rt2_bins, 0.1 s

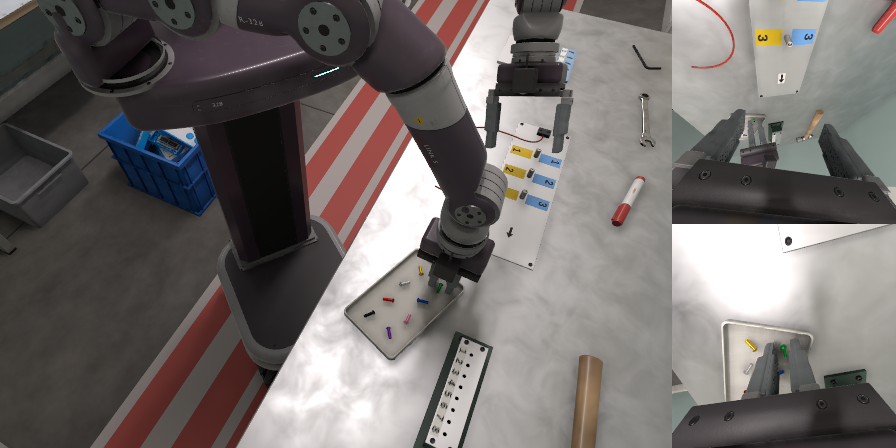R 428 146 27, 0 0 -100, 81 58 0, 18. L 318 348 152, 56 -29 -78, 77 54 35, 94. Camera 674 -161 691, -52 25 -82, 44 90 -1

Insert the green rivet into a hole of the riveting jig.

0 128 128 127 128 128 128 206 128 128 128 128 128 128 0
